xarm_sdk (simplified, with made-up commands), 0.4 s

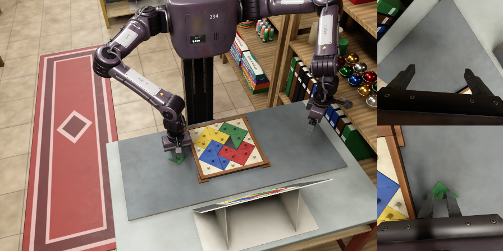R 485 -195 38, 0 0 -100, 7 -100 0, 24. L 538 347 160, 0 0 -100, 75 -66 0, 100. Base. Camera 1328 -243 1153, -67 8 -74, 17 98 -5
right.set_servo_cartesian([484.5, -194.7, 38.4, 179.8, 0.1, 3.9])
right.set_gripper_position(187)
left.set_servo_cartesian([538.0, 346.9, 159.8, -179.8, 0.2, 48.5])
left.set_gripper_position(774)
base.move(0.0, 0.0, 0.0)

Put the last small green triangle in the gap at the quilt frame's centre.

right.set_servo_cartesian([484.6, -194.6, 32.7, 179.9, -0.4, 3.9])
right.set_gripper_position(56)
left.set_servo_cartesian([537.8, 347.0, 159.8, -179.9, 0.2, 48.5])
